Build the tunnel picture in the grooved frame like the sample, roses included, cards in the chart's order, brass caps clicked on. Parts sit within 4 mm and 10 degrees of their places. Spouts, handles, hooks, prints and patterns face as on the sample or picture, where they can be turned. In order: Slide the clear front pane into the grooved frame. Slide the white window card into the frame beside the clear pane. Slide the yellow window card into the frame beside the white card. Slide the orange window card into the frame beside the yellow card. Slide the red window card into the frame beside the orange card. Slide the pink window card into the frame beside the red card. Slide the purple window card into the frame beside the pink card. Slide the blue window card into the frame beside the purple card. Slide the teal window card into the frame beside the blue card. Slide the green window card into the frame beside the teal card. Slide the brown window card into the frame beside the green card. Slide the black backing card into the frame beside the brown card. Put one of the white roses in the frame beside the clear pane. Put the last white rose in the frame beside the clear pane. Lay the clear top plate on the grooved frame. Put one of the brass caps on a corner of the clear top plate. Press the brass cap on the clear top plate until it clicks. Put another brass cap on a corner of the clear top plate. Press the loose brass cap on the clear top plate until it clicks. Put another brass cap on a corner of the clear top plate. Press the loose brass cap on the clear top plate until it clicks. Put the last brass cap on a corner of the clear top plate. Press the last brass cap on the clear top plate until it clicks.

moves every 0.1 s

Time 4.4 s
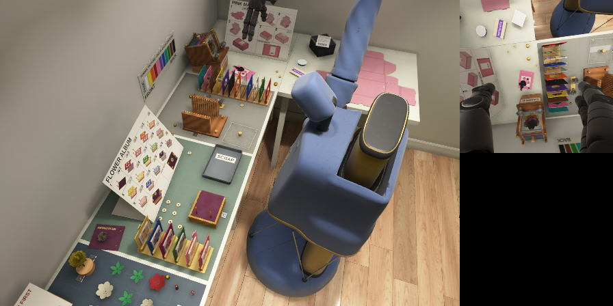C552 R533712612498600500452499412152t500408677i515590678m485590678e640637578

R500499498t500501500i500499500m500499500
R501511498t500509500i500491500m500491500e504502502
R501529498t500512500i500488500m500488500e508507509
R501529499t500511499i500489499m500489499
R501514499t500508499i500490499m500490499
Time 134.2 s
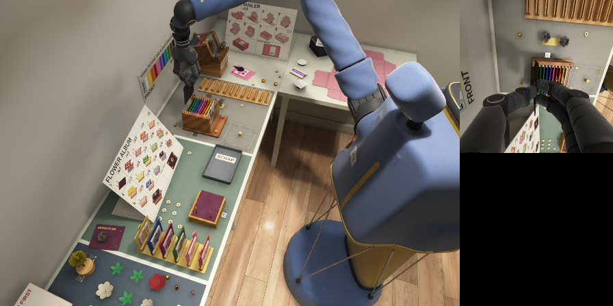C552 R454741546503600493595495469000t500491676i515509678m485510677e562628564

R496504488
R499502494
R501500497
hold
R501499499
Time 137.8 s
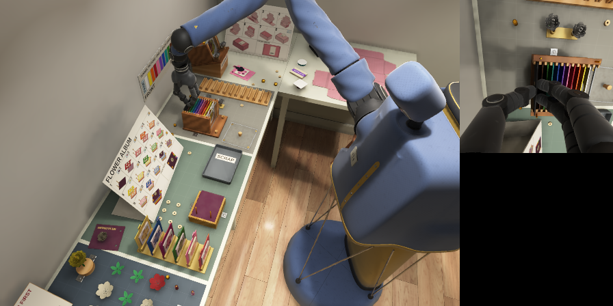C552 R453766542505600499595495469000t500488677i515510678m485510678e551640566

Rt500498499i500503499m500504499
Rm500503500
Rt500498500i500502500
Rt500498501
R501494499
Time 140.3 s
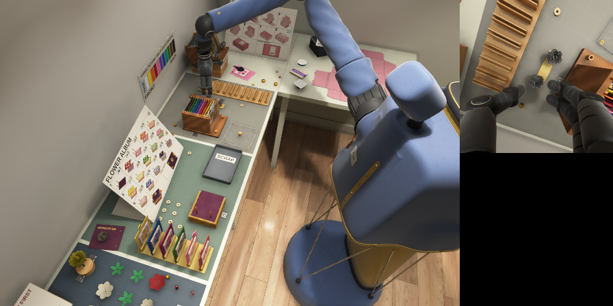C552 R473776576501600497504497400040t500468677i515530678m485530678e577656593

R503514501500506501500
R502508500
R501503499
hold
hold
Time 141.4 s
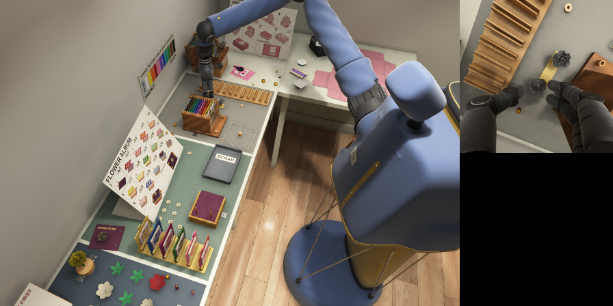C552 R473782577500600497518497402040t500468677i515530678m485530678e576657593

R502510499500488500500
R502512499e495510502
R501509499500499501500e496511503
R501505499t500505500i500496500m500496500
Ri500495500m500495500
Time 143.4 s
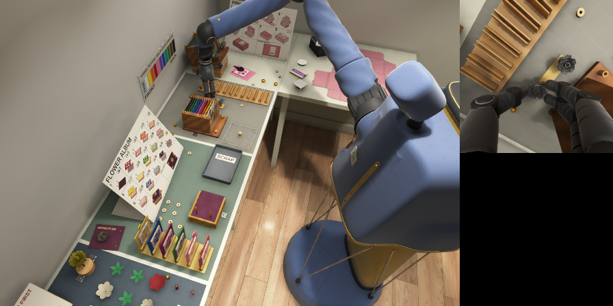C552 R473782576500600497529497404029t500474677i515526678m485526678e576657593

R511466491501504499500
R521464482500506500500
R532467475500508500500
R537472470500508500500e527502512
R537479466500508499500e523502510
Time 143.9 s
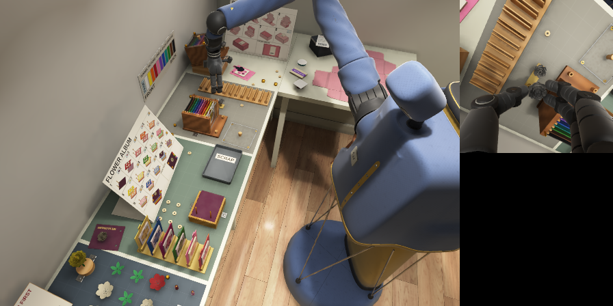C552 R486765567499600498518498402029t500474677i515526678m485525678e589653597

R531492462499508499500e512488498
R523504459499508499500e502474487
R515514462500508499500e491482487
R508521467499507499500
R502526476499506499500
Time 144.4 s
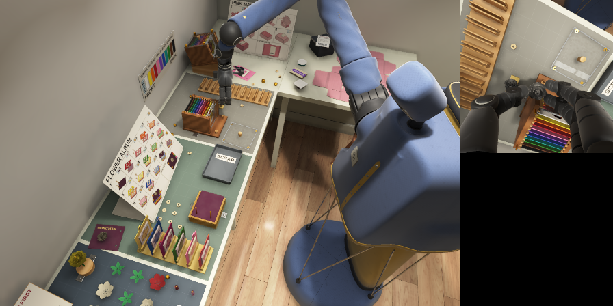C552 R496769547500600498504498400029t500474677i515526678m485525678e589646593

R498525484499505500500
R498520490499503500500
R499513494
R500506498
R501501499
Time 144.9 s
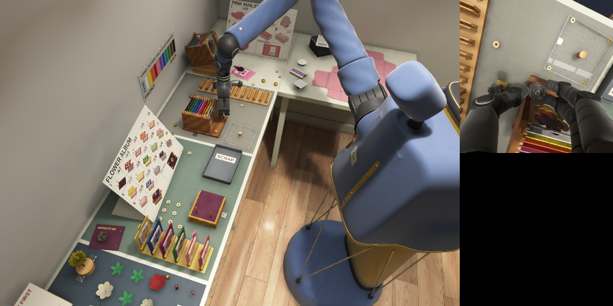C552 R495779543500600498499498400029t500474677i515526678m485525678e583648592

hold
R501499499
hold
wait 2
R497502500
R494505500
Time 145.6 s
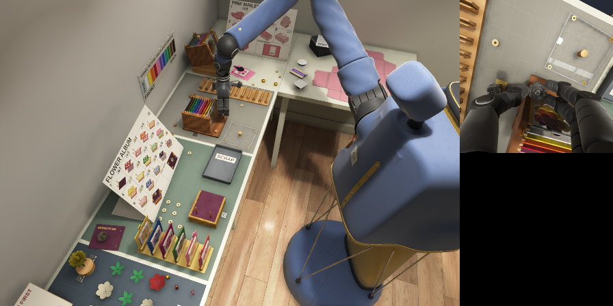C552 R494780543500600497499497400029t500474677i515526678m485525678e583649592

R496505500
R499503500
R501503499
R501504499
R501506499
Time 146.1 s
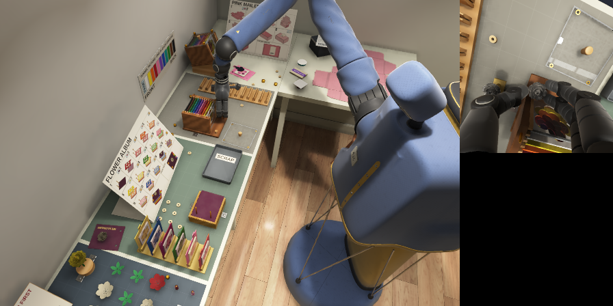C552 R493783543500600497499497400029t500474677i515526678m485525678e580650592

R501508499
R501505499
hold
hold
Rt500502500i500498500
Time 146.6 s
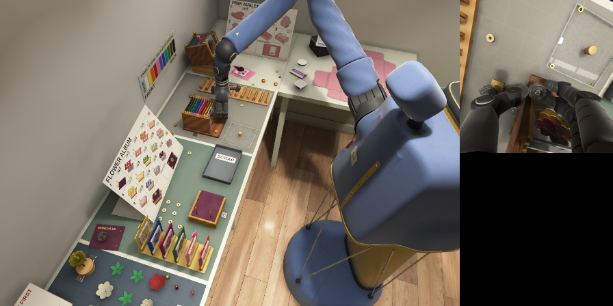C552 R493785543500600497499497400029t500474677i515526678m485525678e579651592

Rt500501500i500499500m500499500
Rt500499500i500501500m500501500
Rt500498500i500502500m500503500
Rt500497500i500504500m500504500
Rt500496500i500505500m500504500
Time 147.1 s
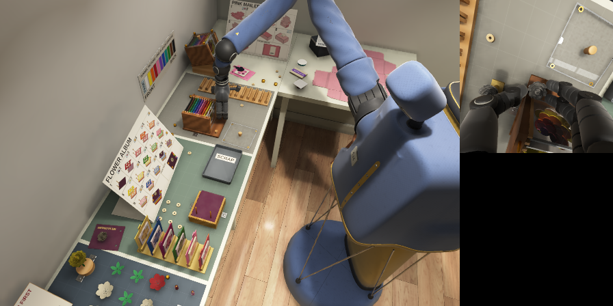C552 R493785543500600497499497400035t500471677i515528678m485529678e579651592

Rt500496500i500503500
hold
R501498499
R501494499t500500499
R501490499
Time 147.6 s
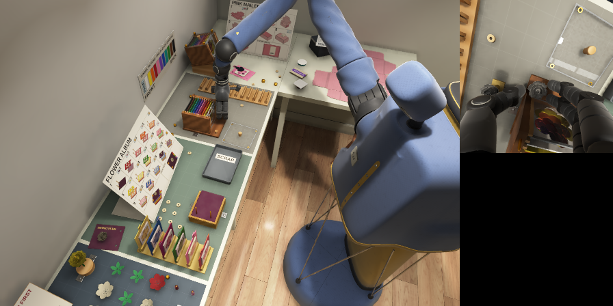C552 R493784543500600497499497400040t500468677i515531678m485530678e580651592

R501482499
R501475499500499500500
R502470502500493500500
R503469507500487500500
R504472513500484500500
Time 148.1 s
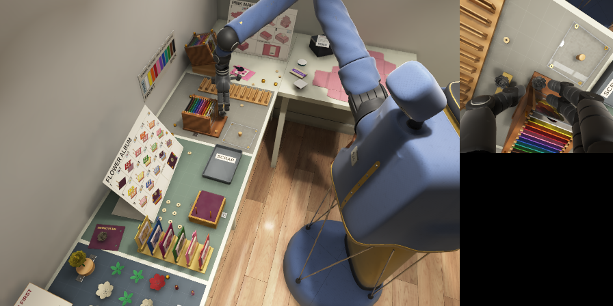C552 R494771545500600497512497401040t500468676i515531678m485530678e585645591

R505476519501483500500
R503482525501482500500e514498504
R501489528500482500500
R497500528500483499500
R493509525501483500500
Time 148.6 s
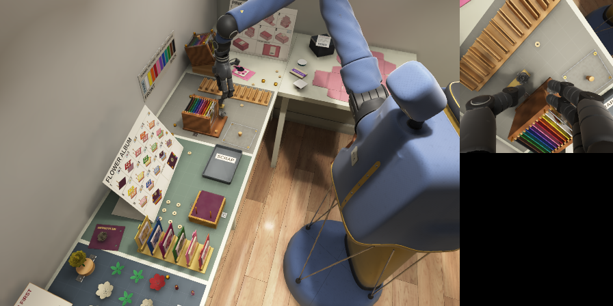C552 R494766560501600497543497410040t500468676i515531678m485530678e592643593

R491516520501482500500
R492519516501482500500
R494521512501484500500
R496519508500486501500
R498515504500491501500
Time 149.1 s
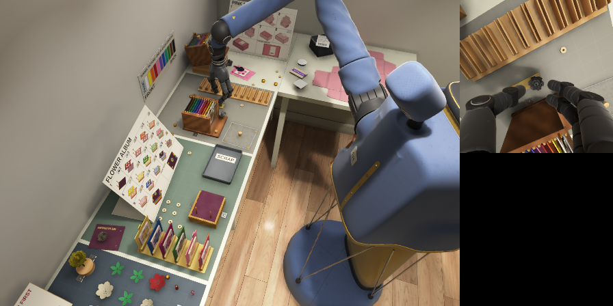C552 R490777567502600498568497426040t500468676i515531678m485530678e587645592

R500511501
R501505499
R501501499
hold
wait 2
R501504498
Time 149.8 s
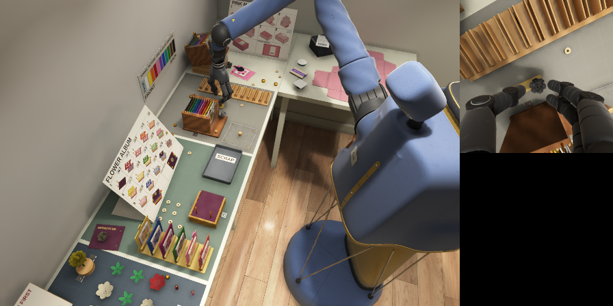C552 R489780567502600498568498427040t500468676i515531678m485530678e585647592

R501510498
R501513499
R501513499
R501509499
R501504499
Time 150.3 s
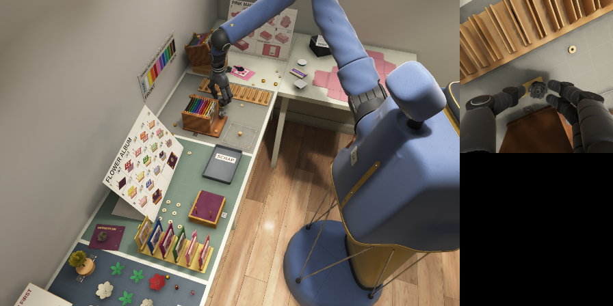C552 R489787567502600498568497427040t500468676i515531678m485530678e583649593

hold
hold
Rt500503500i500496500m500496500
Rt500509500i500495500m500495500
Rt500504500i500495500m500495500
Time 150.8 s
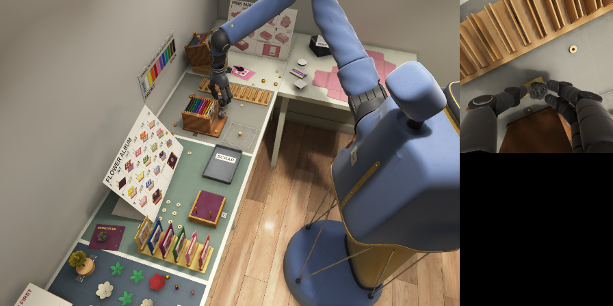C552 R489787567502600498568498427032t500473676i515528678m485527678e583650593

Rt500501500i500495500m500495500
Rt500501500i500498500m500499500
Rt500504499i500498499m500499499
Ri500499499
Rt500504499i500498499
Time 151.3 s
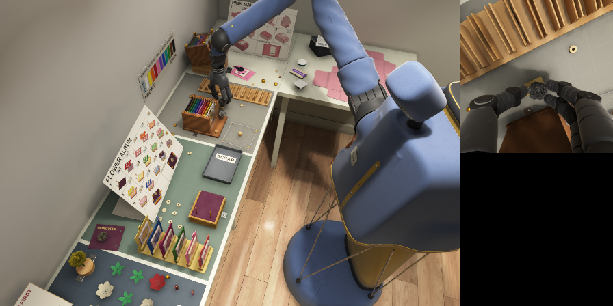C552 R489787567502600498568498427031t500473676i515527678m485526678e583650593

Rm500498500
hold
hold
R501495499
R501490499
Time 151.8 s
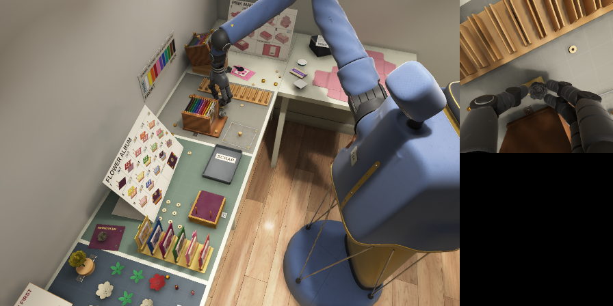C552 R489786567502600498568498427030t500473676i515527678m485526678e583650593

R501485499
R501480498500501500500
R502473496500506500500
R503467493500512500500
R504464486500516500500
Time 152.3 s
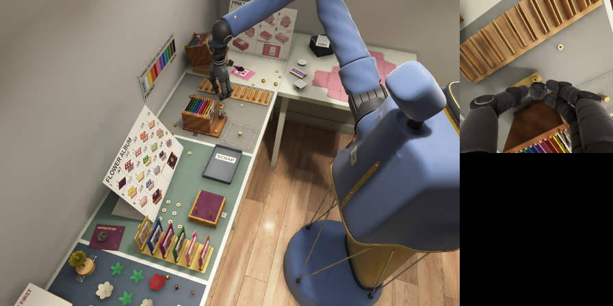C552 R490773565501600498559498419030t500474676i515527678m485526678e588645592

R506465478501518499500
R507470471501519499500
R506476465500518500500
R505484462500518500500
R502492460500518499500
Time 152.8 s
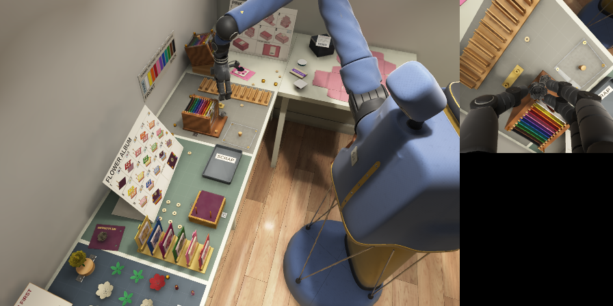C552 R493761548500600499528499404030t500474676i515527678m485526678e589639589

R499499458499518499500e482502494
R497504458499518500500
R497510460499518500500
R495514463499518500500
R494518466499518500500
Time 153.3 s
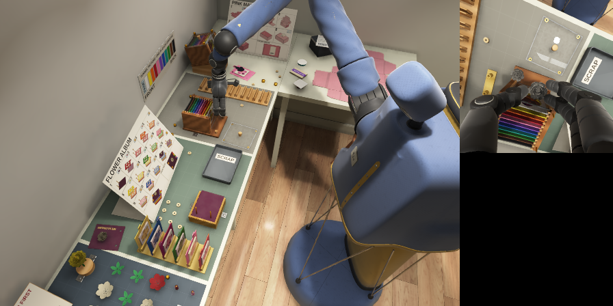C552 R490766527500600498495498400030t500474676i515527678m485526678e578639584

R493521471500518501500
R494522478500517501500
R496522485499515501500
R498518491
R500512495
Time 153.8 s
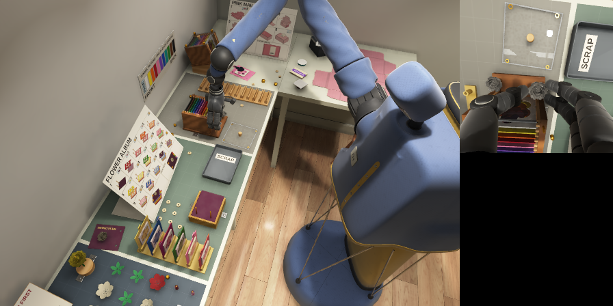C552 R487778518499600498471498404030t500474676i515527678m485526678e566643580

R501506497500501500500
hold
hold
hold
hold
R497502501
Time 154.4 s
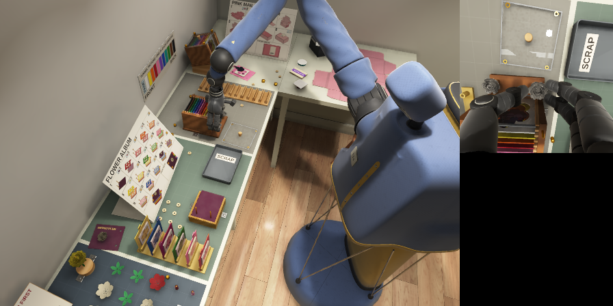C552 R487779518499600498471498404030t500474676i515527678m485526678e565643579

R494505502
R495505501
R499504500
R501503499
R502504499
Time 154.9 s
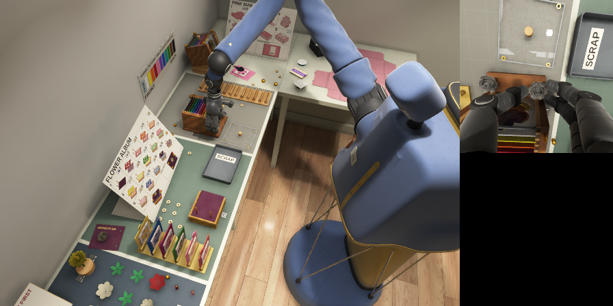C552 R485782519499600498471498404030t500474676i515527678m485526678e563645579

R501506499
R501508499
R501505499
hold
hold
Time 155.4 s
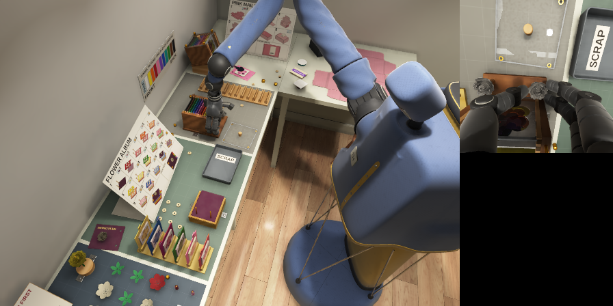C552 R485785519499600498471498404030t500474676i515527678m485526678e562646579

hold
Rt500501500i500499500m500499500
Rt500501500i500499500m500500501
Rt500498500i500502500m500502500
Rt500497500i500503500m500503500
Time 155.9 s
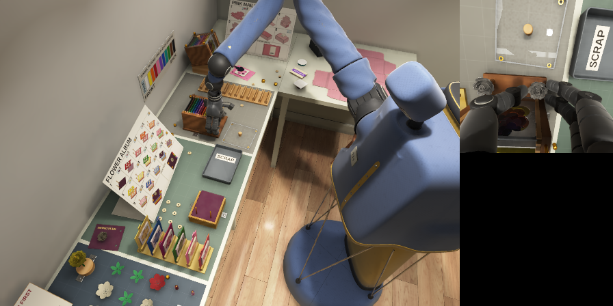C552 R485785519499600498471498404033t500472677i515528678m485527679e562646579

Rt500496500i500504500m500504500
Rm500503500
Rt500498500i500501500
hold
R501496499t500499500
R501493499
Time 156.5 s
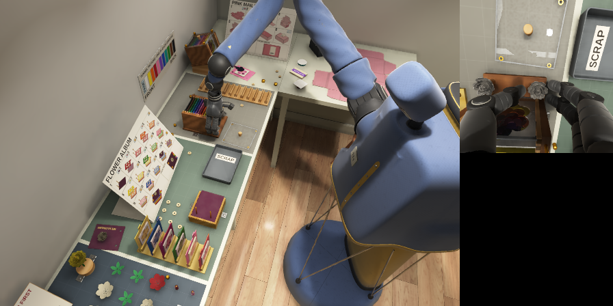C552 R485785519499600498471498404040t500468677i515531678m485530679e562646579

R501486499
R501478499
R506472499t500505500i500494500m500494500e514494506
R515471498499500500500
R528479497t500505500i500494500m500494500
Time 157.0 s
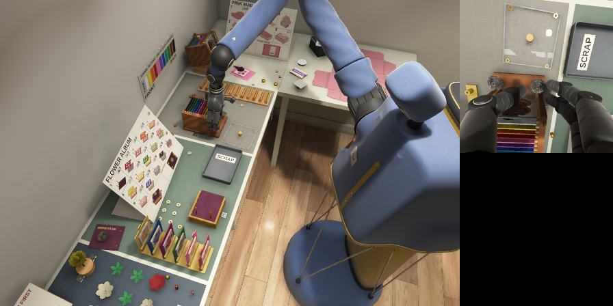C552 R488774519499600497471497404033t500472677i515527678m485526679e569643581

R541492496499501500500t500505500i500494500m500494500
R546504496498501501500t500501500i500499500m500498500
R544513496t500503499i500497499m500497499
R536518496499500500500t500503500i500497500
R526521497499501499500t500503499i500497499m500497499
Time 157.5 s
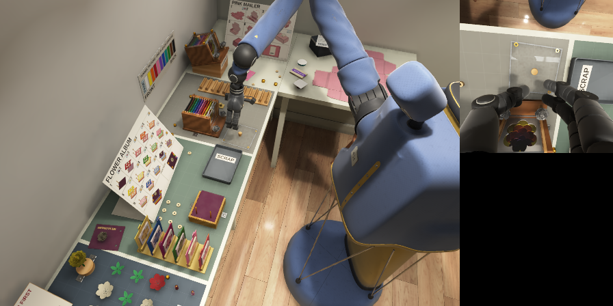C552 R509777517497600495470494405022t500476676i515522678m485521678e582648592

R517519498e503520512
R511514498t500499500i500499500m500501500e501516509
R505508499t500500501m500501501e500509505
R502503499i500500501e500505503
Re501504503
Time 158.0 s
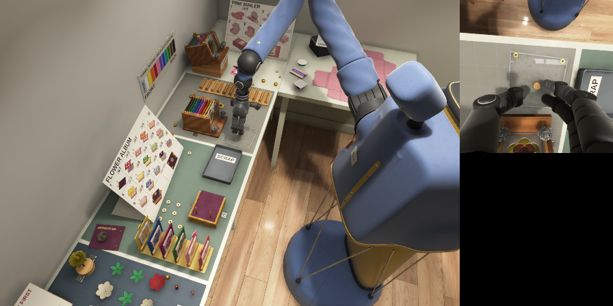C552 R514785517498600494469493405020t500478677i515520678m485521678e582653594

R501499499
R501499499
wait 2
R501504499
R502510500
R502514500
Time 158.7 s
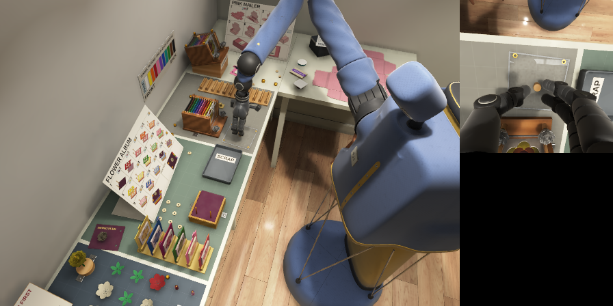C552 R514787517498600494469494405020t500478677i515520678m485521679e581655594

R501515500
R501510499
R501504499
hold
hold
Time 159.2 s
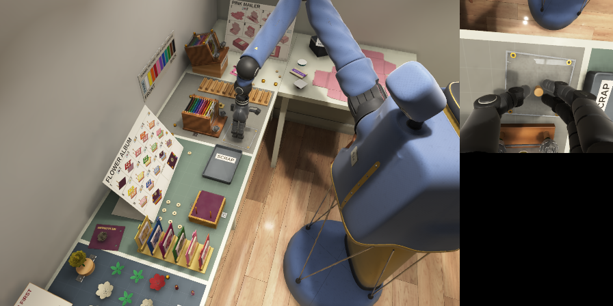C552 R514792517498600494469494405020t500478677i515520678m485521679e579656594

Rt500505500i500495500m500494500
Ri500494500
Rt500505500i500494500m500493500
R501499499t500505500i500494499m500493499
Rt500505500i500494499m500493499
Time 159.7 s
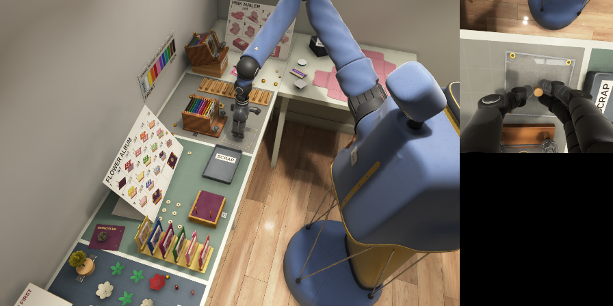C552 R514792517498600494469494405008t500484677i515514678m485514679e579656594

Rt500501499i500499499m500498499
Rt500504498i500497499m500496498
Rt500507497i500495498m500494497
Rt500509496i500493497m500493497
hold
Ri500494498
Rm500493498
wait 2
R501493499
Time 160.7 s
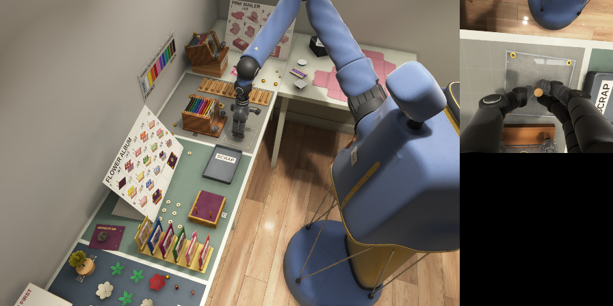C552 R514792517498600494469493405004t500485676i515512678m485512678e579657595

R501485499500498500500
R500474499500490500500
R498463500500482500500
R495455502500476500500
R491451503500472500500
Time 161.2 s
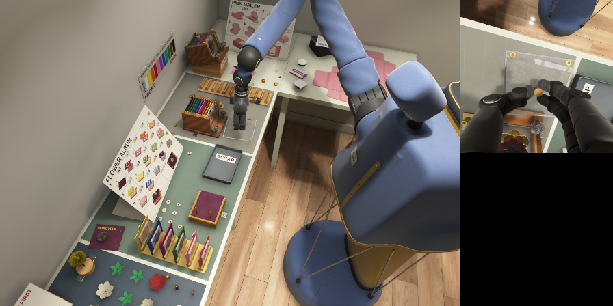C552 R513777517499600493492493401004t500485676i515512678m485512678e585650594

R485451505500471500500
R478454508500471500500e503478488
R471461512500471500500e495479485
R465468514500470500500e487478480
R461474516501470500500e481479476
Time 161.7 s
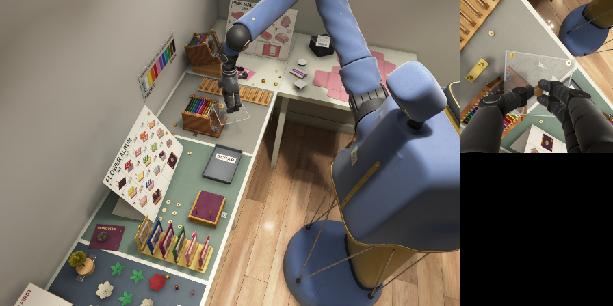C552 R500755523503600493545493411004t500485676i515512678m485512678e586636586

R458480517501471500500
R456485518500471500500
R456489518500471501500
R458497517500471501500
R462503515501471501500e467502481
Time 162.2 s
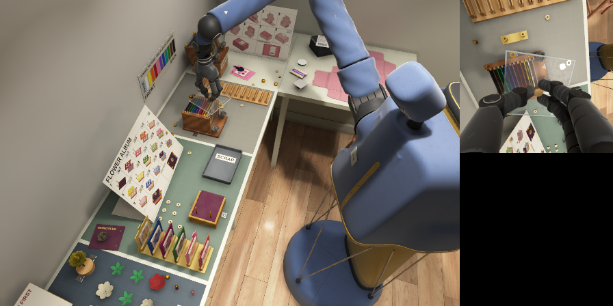C552 R477749533507600495585492447004t500485676i515512678m485512678e572627571

R469510512501474501500e470513491
R478515509500479501500e477513495
R487514506500488501500e485510497
R494509502
R499504499501499501500
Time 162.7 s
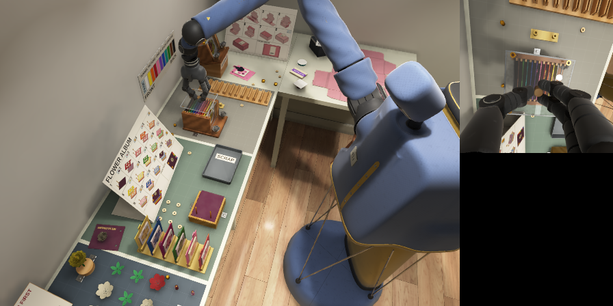C552 R465756538507600498597492475004t500485676i515512678m485512678e561631567

R501501499
hold
hold
R501499499
hold
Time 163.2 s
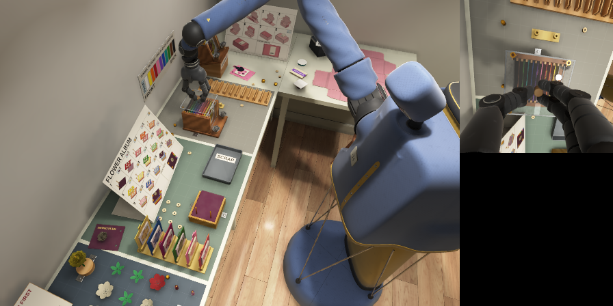C552 R465757538507600498597493476004t500485676i515512678m485512678e561631567

hold
hold
R502499498
R502502498
R502503499
R502504499499499499500
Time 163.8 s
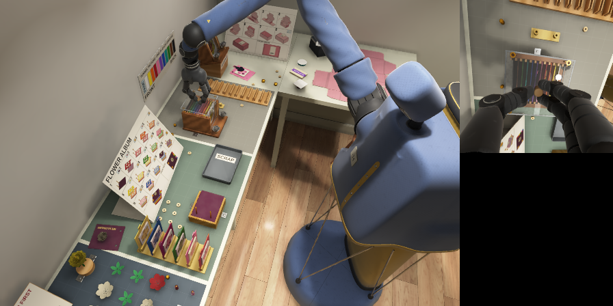C552 R466758537507600498597493476004t500485676i515512678m485512678e560632567

R502504499
R502503499
R502502499
R501503499
R501503499
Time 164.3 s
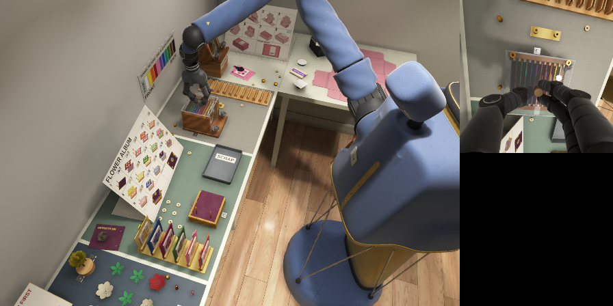C552 R466761537508600497597492477004t500485676i515512678m485512678e560633567

R501503499
R501503499
R501504499
R501504499
hold
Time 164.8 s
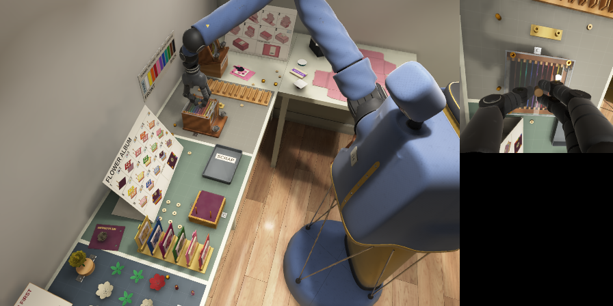C552 R466764537508600498597492477004t500486676i515512678m485512678e559635568

R501498499m500492497
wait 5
Rt500507498m500493497
Rt500503499i500497499m500496499
Rt500500499i500501500m500501500
Rt500499500i500502500m500502500
Rt500497500i500503500m500503500
Ri500503500m500503500
hold
Rt500498500
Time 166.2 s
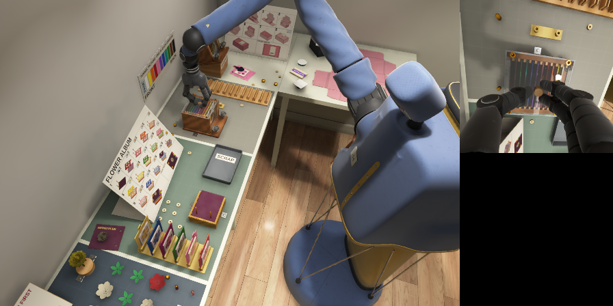C552 R466764537508600497597492477011t500482676i515516678m485516679e559635568

Rt500498500
R502493499
R502485499
R501480499t500501500i500501500m500502500
R501482499e500500500
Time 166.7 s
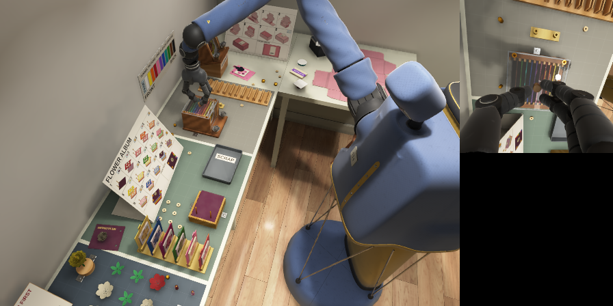C552 R466758537508600498597492477013t500481676i515517678m485517679e560632567

R501488499t500500501m500501500e498505502
Re496505501
R501498499
hold
hold
R501498499t500496502i500505502m500504501
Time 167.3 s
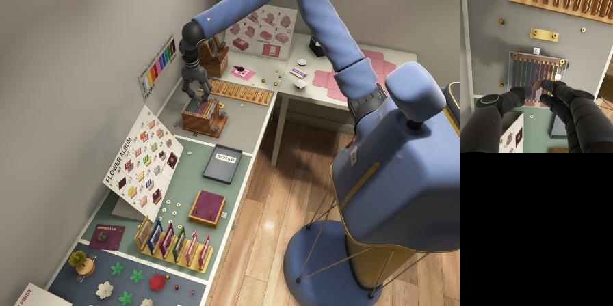C552 R466756537508600497597492477014t500481677i515517678m485518679e561633568

Rt500477507i500524506m500523506
Rt500450506i500546506m500543505
Rt500440499i500554500m500560499
Rt500452493i500549494m500546495
Rt500473493i500532493m500532493
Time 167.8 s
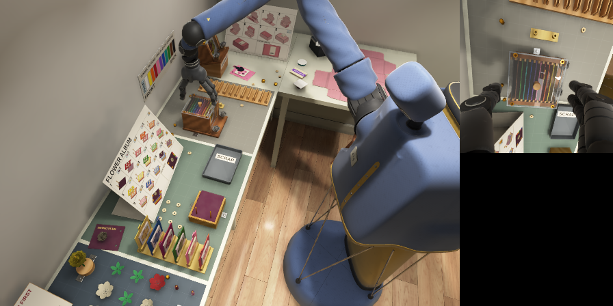C552 R466756537508600497597492477143t500415679i515580681m485580681e561633568

Rt500488496
Rm500507498
Ri500501499m500500499
R504493498t500509500i500491500m500490500
R509486496t500512500i500488500m500488500
